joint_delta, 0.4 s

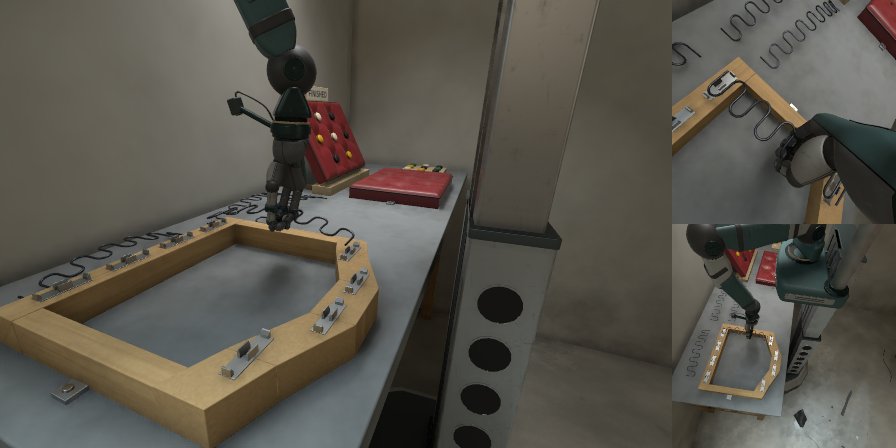R joints -33 82 123 -28 127, 269 158 893, 7 62 -78, -4 -78 -62, 0, tips 16 48 120, 21 67 125, 5 61 124. Torso joints 971. Base. Camera -11 629 1072, 31 -89 -32, -94 -34 2

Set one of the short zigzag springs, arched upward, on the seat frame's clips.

R503530468501498499t501515492i501496500m500498499 B500500500
